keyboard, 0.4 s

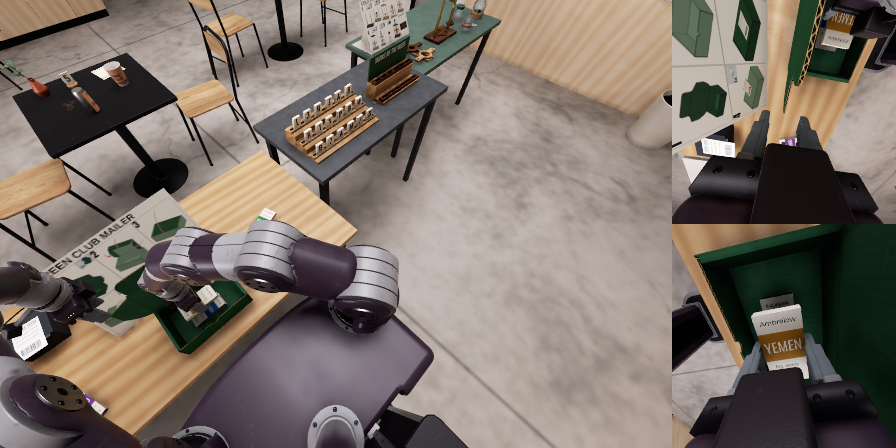R -436 865 233, 1 100 0, -71 0 71, 54. L -612 722 173, 0 100 1, 70 1 -71, 40. Base. Camera 1751, 0 86 52, 100 0 0

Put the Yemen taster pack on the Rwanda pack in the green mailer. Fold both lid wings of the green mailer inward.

R> a1 f44 s2 x9
